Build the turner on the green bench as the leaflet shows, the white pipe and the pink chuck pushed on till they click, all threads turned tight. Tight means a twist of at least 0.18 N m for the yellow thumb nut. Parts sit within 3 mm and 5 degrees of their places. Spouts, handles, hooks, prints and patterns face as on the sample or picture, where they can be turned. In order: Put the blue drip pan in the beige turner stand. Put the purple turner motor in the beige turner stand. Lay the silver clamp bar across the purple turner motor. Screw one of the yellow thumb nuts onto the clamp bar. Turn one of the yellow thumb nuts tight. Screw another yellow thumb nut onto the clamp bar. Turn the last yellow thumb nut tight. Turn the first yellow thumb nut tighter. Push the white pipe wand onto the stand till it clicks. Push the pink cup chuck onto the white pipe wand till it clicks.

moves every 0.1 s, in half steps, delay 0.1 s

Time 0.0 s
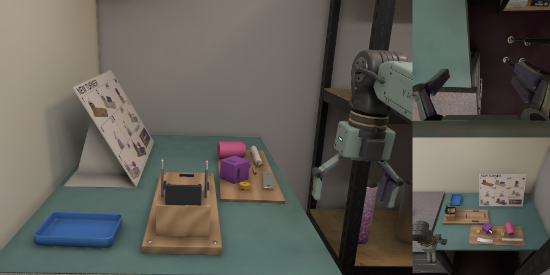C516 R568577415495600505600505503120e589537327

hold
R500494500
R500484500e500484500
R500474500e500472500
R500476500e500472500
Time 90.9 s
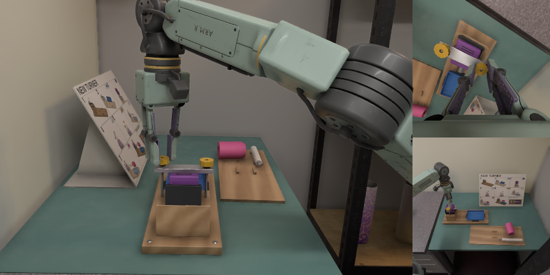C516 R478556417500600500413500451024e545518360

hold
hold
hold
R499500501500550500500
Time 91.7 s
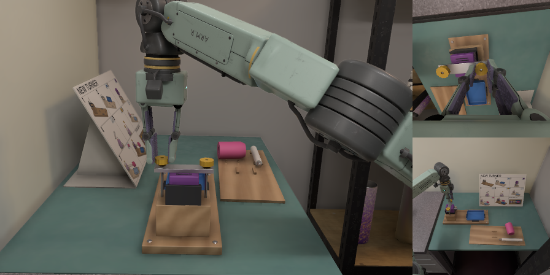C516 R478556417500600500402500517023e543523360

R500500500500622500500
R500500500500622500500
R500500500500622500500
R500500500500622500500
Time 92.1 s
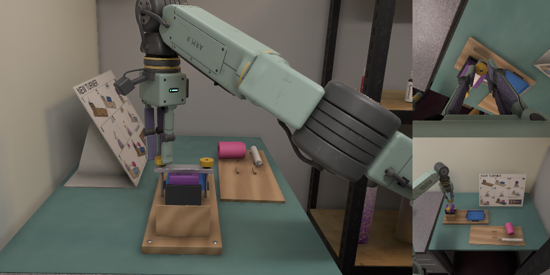C516 R478556417500600500443500582023e539529359

R500500500500624500500e493514501
R500500500500622500500e499504501
R500500500500620500500
R500500500500620500500e503494500
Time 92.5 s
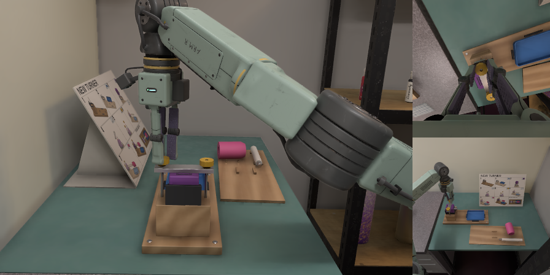C516 R478556417500600500538500592023e538532359

R500500500500622500500
R500500500501624501500e500502497
R500500500501622501500e503496497
R500500500501622501500
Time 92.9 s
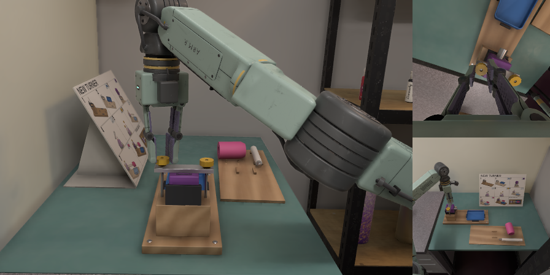C516 R478556417500600500596500527023e537532359

R500500500500620503500e499502499
R500500500501622501500e503498497
R499500499501622501500
R499500499501620501500e503496497
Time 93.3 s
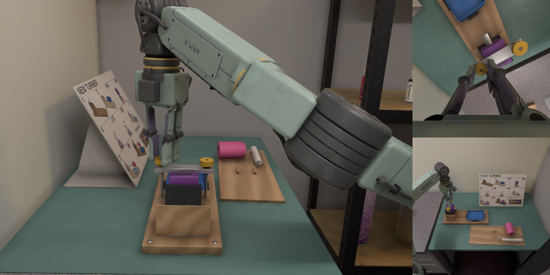C516 R478556417501600500582500443023e537532359

R499500499501624501500
R500500500501622501500e499506499
R500500500501620501500e503496497
R500500500501622501500
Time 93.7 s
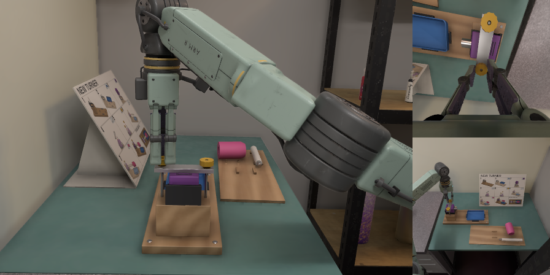C516 R478556417500600500507500400023e537532359

R499500499501614501500
R497500500500574500500
R499500501500530500500
hold
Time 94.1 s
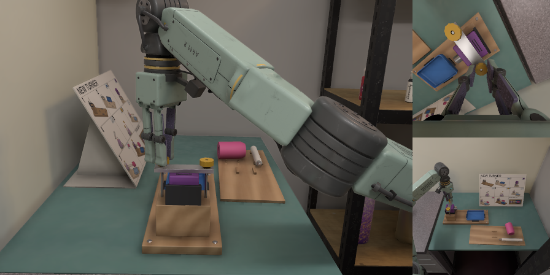C516 R478556417500600500444500417023e536534359

hold
R500500500500498500511
hold
hold
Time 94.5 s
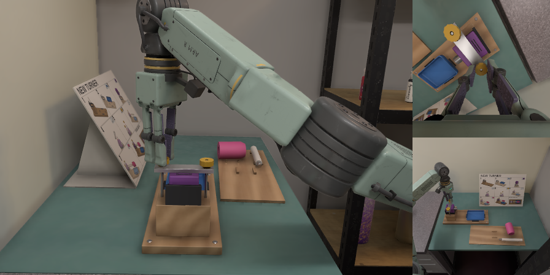C516 R478556417500600500444500417025e536534359

hold
R500500500500492500500
R500500500500452500500
R500500500500406500500
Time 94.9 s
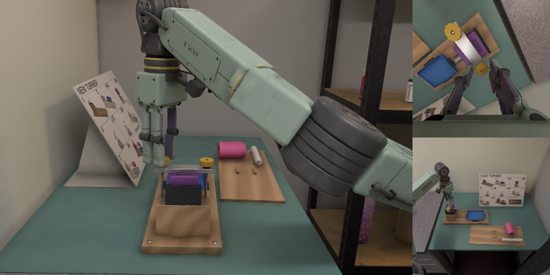C516 R478556417500600500446500416034e536534359

R500500500500384500500e517472497
R500500500500378500500
R499500499501376501500
R499500499501376501500
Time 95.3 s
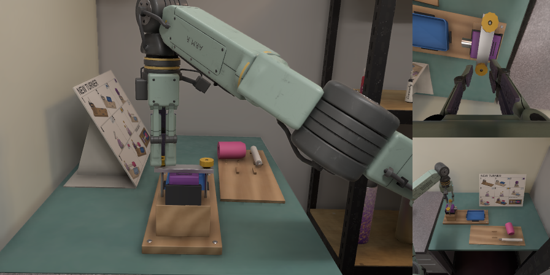C516 R478556417500600500530500405034e539529359

R500500500501376499500
R501500501501376499500
R500500500500378500500e507486501
R500498500500380500500
